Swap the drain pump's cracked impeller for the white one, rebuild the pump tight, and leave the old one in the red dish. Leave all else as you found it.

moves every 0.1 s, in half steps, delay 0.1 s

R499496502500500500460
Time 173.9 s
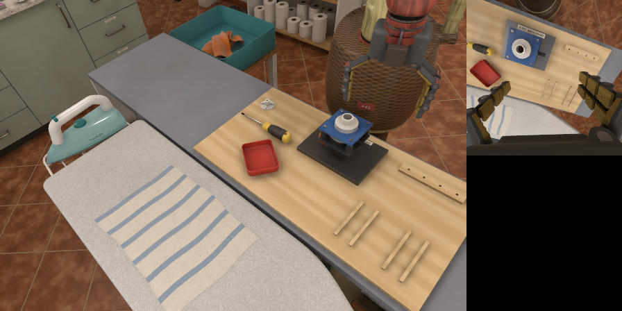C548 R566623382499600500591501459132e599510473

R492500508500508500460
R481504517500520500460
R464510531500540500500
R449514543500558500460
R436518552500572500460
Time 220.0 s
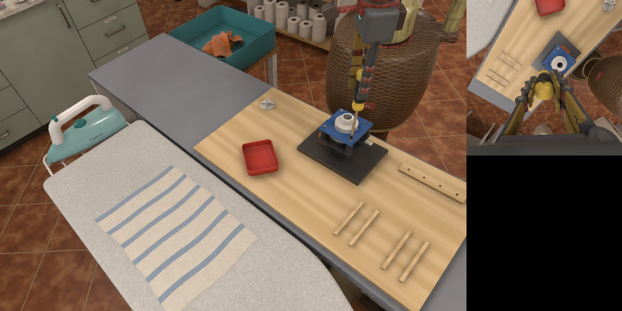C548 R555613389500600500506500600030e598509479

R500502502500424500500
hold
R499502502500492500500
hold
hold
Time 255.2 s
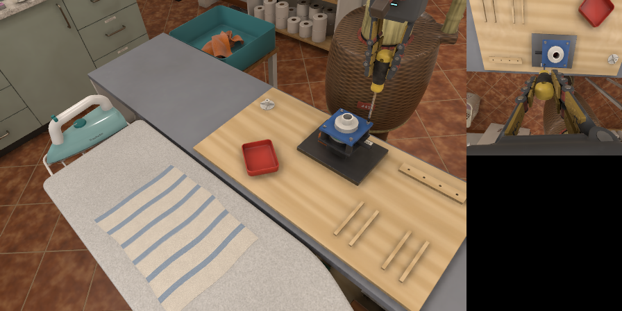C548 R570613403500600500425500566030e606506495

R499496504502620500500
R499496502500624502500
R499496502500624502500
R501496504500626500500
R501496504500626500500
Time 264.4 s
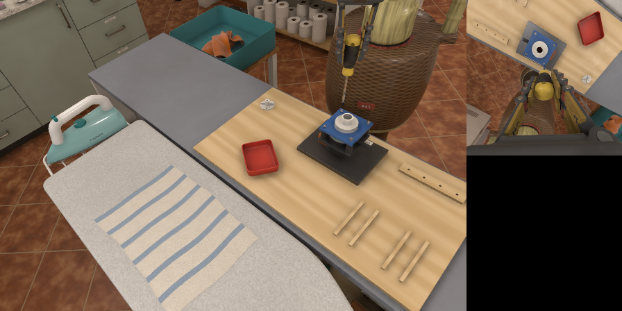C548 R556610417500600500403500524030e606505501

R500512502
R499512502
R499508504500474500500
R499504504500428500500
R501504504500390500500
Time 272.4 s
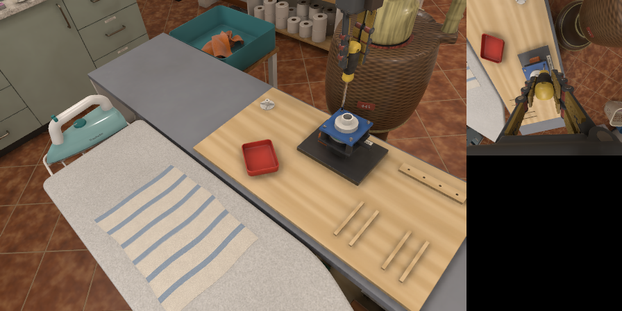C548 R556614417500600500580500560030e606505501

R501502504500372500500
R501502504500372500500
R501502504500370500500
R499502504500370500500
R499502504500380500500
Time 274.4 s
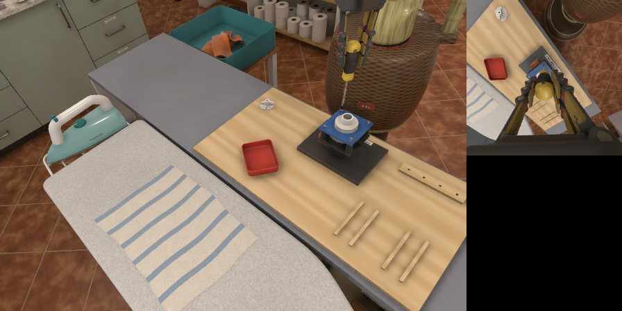C548 R556613417500600500600500504030e606505501

R500498502500626500500
R500498502500626500500
R499496502500626500500
R499496502500626500500
R499496502500626500500
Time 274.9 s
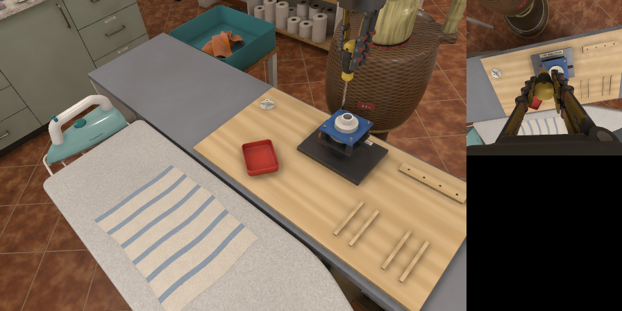C548 R557613417500600500549500413030e606505501

R500496502502626500500
R500496502502626500500
R499496502500626500500
R499498502500618500500
R499502504500578500500
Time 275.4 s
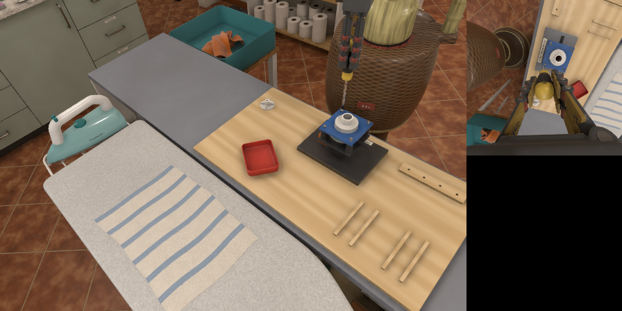C548 R556613417500600500455501411030e606505501

R501506504
R500506502
R500502502500500500500
hold
hold
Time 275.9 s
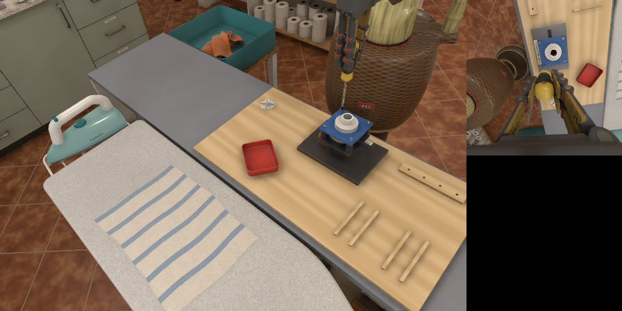C548 R556614417500600500420500439030e606505501

R501502504500450500500
R501502504500402500500
R501502504498374500500
R499502504500374500500
R499502504500372498500
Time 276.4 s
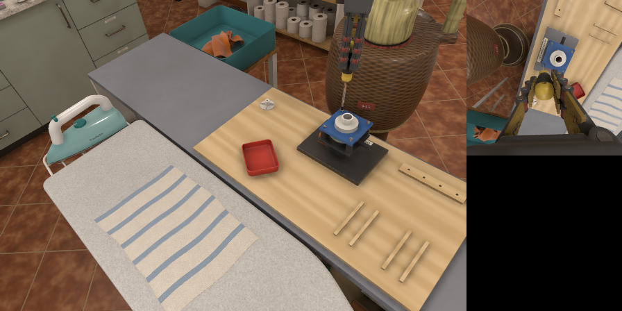C548 R556614417500600500471500404030e606505501

R499502504500372500500
R501502504500372500500
R501502504500372500500
R499502504500372500500
R499502504500372500500
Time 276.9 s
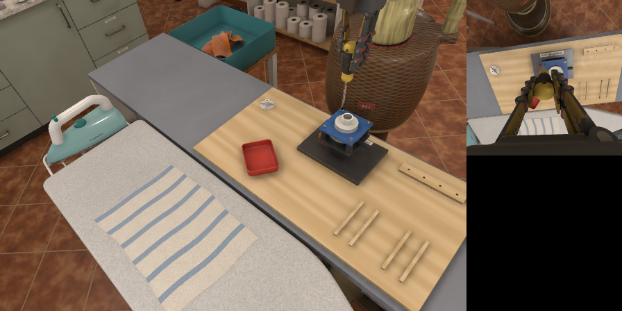C548 R556614417500600500571500430030e606505501

R499502504500372500500
R499502504500372500500
R499502504500372500500
R499502504500370500500
R499502504500370500500
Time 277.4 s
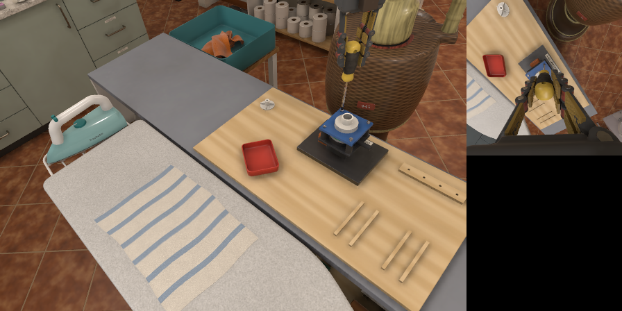C548 R556614417500600499598500520030e606505501

R499502504500372500500
R500502502500372500500
R500502502500372502500
R500502502500372500500
R499502504500372500500
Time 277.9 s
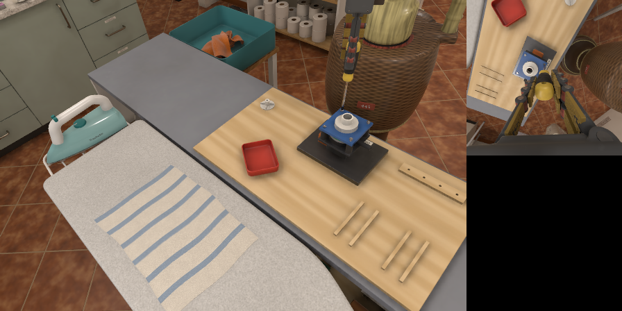C548 R556614417500600500516500599030e606505501

R499502504500372500500
R501500504498380500500
R501496504500420500500
R501492504500472500500
R499492504500540500500
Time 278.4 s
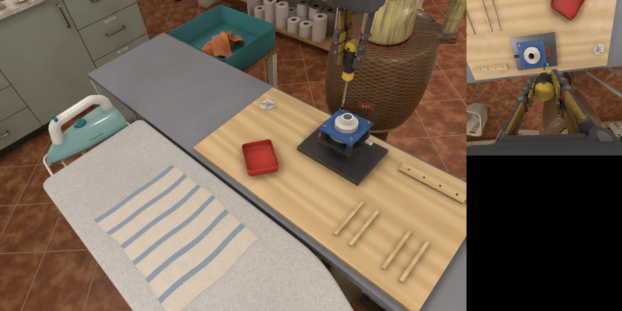C548 R556614417500600500434500575030e606505501

R499492504500592500500
R499496504502620500500
R500496502502626500500
R500498502502626500500
R500496502500626502500
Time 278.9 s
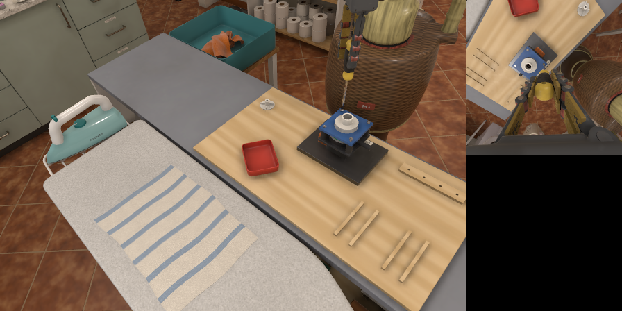C548 R556613417500600500501500600030e606505501

R501496504500626500500
R501496504500626500500
R501498504502626500500
R499498502502624500500
R500498502500624500500
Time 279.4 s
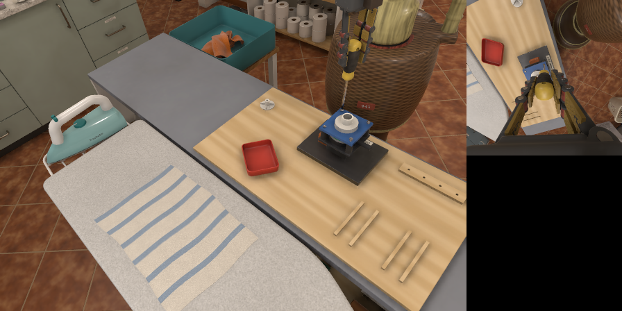C548 R556613417500600500594500535030e606505501

R500496502500626500500
R501496504500626500500
R500496502502626500500
R500498502502626500500
R499496502500626500500
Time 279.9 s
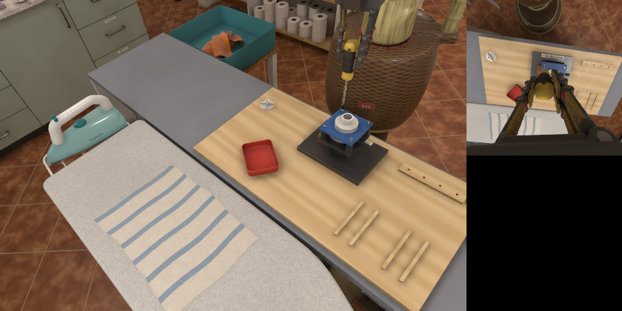C548 R557613417500600500575500434030e606505501

R499496502500626500500
R500496502500626500500
R500498502500626500500
R499498502500626500500
R499496502500626500500
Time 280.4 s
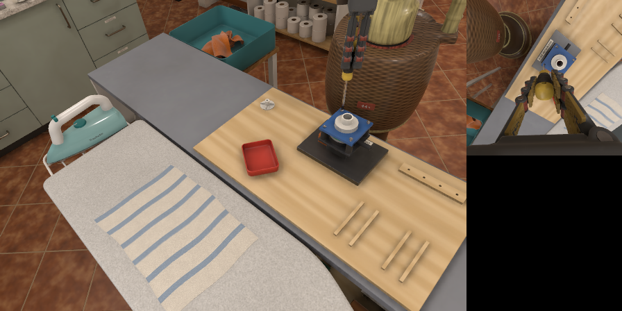C548 R556613417500600500476500403030e606505501

R499496502502618500500
R500502502500578500500
R500506502500534500500
R501504504
hold
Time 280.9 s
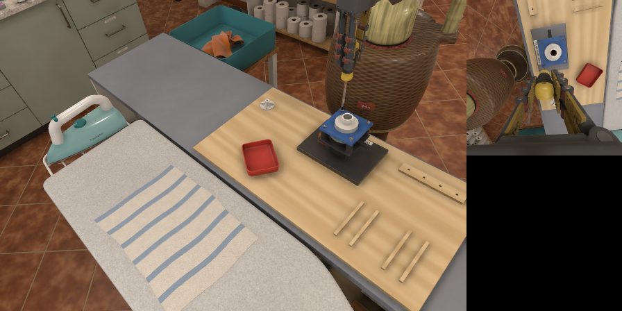C548 R556614417500600500420500440030e606505501

hold
R499502504500450500500
R501502504500402500500
R501502504500374500500
R501502504500372500500
